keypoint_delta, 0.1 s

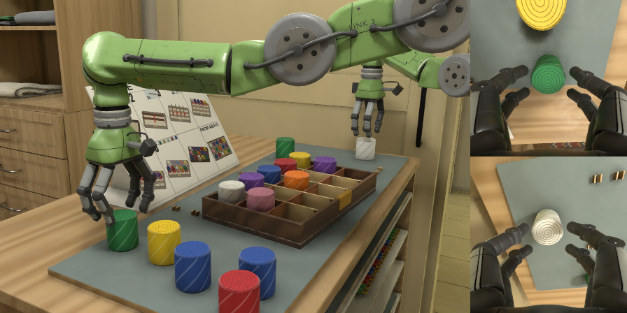R 384 286 1298, -1 100 0, -60 0 -80, 50, tips 18 -33 146, 18 33 146, -18 33 146, -18 -33 146. L -200 303 737, 0 100 0, -59 1 -80, 56, tips 18 36 146, 18 -36 146, -18 -36 146, -18 36 146. Base. Camera 386, 0 27 96, 100 0 0

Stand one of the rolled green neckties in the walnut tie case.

R500500500503500504497500496t500501500i500501500m500501500r500500500 L500509501497499495502500502t500500500i500500500m500499500r500501500 B500500500
